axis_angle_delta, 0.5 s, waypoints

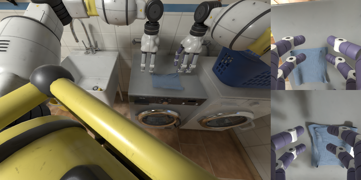R 831 64 955, -1 0 -100, -87 -50 1, 63, tips 29 -45 234, 29 44 234, -29 44 234, -29 -44 234. L 675 286 966, 1 -1 -100, 91 42 0, 59, tips 29 43 235, 29 -42 235, -29 -43 234, -29 43 234. Camera 134 42 1401, 52 34 -78, 55 -84 0

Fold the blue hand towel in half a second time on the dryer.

right position: 0.5 -0.4 -1.0; rotation: 0.79 -0.61 -0.01 0.1; gripper: 5.5; thumb: 0.0 0.4 0.0; index: 0.0 -0.4 0.0; middle: 0.0 -0.4 0.0; ring: 0.0 0.4 0.0
left position: 0.0 0.0 0.0; rotation: 0.90 0.44 -0.02 0.2; gripper: 6.0; thumb: 0.0 0.0 0.0; index: 0.0 0.0 0.0; middle: 0.0 0.0 0.0; ring: 0.0 0.0 0.0
